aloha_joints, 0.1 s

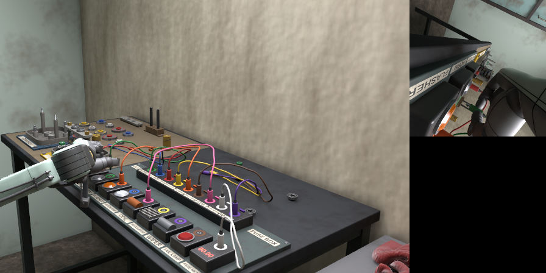R joints 52 -12 123 74 -81 -151, 497 -164 84, 94 -25 -22, 25 97 -5, 0, tips 23 42 129, 24 67 131, 8 54 75, -14 53 67. Torso joints 624. Base. Camera -471 -829 476, 89 36 -27, 38 -93 2
[0.912, -0.209, 2.144, 1.287, -1.407, -2.632, 0.00, 0.023, 0.042, 0.129, 0.024, 0.067, 0.131, 0.008, 0.054, 0.075, -0.014, 0.053, 0.067, 0.624, 0.000, 0.000, 0.000]

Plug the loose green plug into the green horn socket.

[0.913, -0.211, 2.135, 1.285, -1.406, -2.644, 0.00, 0.025, 0.053, 0.123, 0.027, 0.057, 0.125, 0.008, 0.054, 0.075, -0.014, 0.052, 0.067, 0.624, 0.000, 0.000, 0.000]
